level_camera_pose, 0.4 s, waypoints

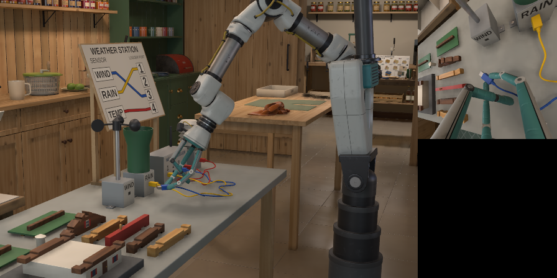R -122 462 1761, -54 82 -20, 75 57 33, 40, tips 0 53 154, 13 3 201, -12 3 201. Base. Camera 1305, 0 18 98, 100 -1 0
R469616690446582480575557533040t500500500i500500500m500500500 B500500500

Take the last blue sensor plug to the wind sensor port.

R457618694444583508583556494025i485498496m515498496
